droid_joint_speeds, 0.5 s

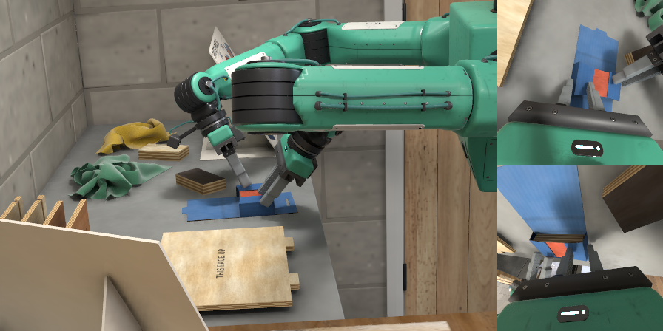R joints 88 28 -96 83 -63 91 -140, 566 -97 38, -46 16 -88, 18 -95 -27, 28. L joints 97 19 -109 124 48 -80 130, 511 -3 40, 60 -8 -79, 19 -95 24, 28. Torso joints 520. Base. Camera 322 1517 582, 14 -94 -30, -99 -12 -6

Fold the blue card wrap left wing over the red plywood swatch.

[0.02, 0.01, 0.01, 0.01, 0.01, 0.02, 0.01, 0.75, -0.02, 0.00, -0.01, -0.01, -0.03, 0.01, 0.00, 0.75, 0.000, 0.000, 0.000, 0.000]
